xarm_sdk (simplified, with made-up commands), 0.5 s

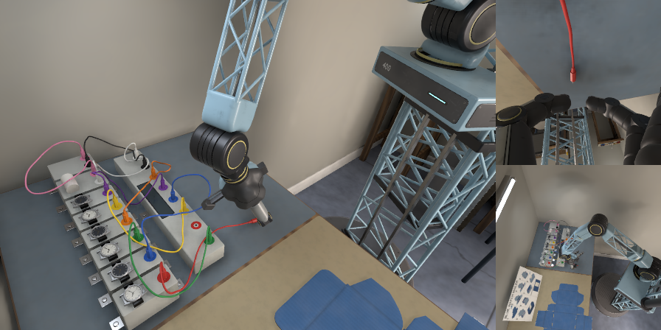R 573 151 64, -42 -26 -87, 29 -95 15, 21, tips 0 -23 158, 30 124 157, 0 21 160, -30 125 157. Base. Camera 756 662 612, -22 -76 -61, -97 21 9
arm.set_servo_cartesian([572.9, 150.8, 64.0, 170.4, 27.9, 12.3])
arm.set_gripper_position(119)
arm.move_thumb(0.0, -23.2, 157.6)
arm.move_index(30.3, 124.5, 157.2)
arm.move_middle(0.0, 21.5, 160.4)
arm.move_ring(-30.3, 124.5, 157.2)
base.move(0.0, 0.0, 0.0)

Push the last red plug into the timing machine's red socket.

arm.set_servo_cartesian([573.1, 151.2, 41.6, 170.4, 27.3, 12.4])
arm.set_gripper_position(122)
arm.move_thumb(0.0, -23.7, 157.8)
arm.move_index(30.3, 125.0, 157.2)
arm.move_middle(0.0, 21.3, 160.2)
arm.move_ring(-30.3, 124.8, 157.2)
